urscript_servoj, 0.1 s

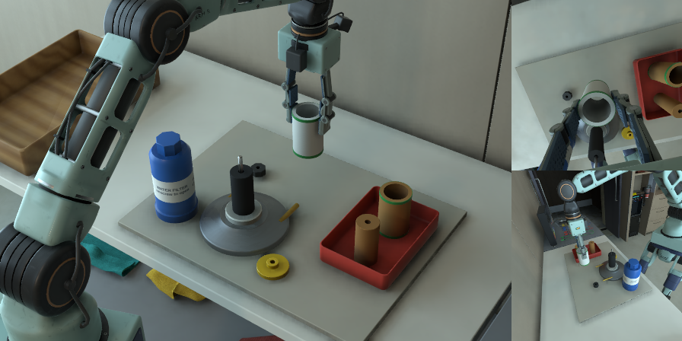R joints 18 43 -11 64 8 74 -9, 592 -246 189, 0 1 -100, -34 -94 -1, 57. Torso joints 366. Base. Camera -664 -538 1116, 74 23 -63, 27 -96 -4
servoj([0.3154, 0.7495, -0.1892, 1.1095, 0.1440, 1.2983, -0.1494])
rq_move(149)
set_torso([0.366])
set_base([0.000, 0.000, 0.0000])

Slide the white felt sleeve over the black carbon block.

servoj([0.2504, 0.6046, -0.2420, 1.2491, 0.1459, 1.3150, -0.1445])
rq_move(155)
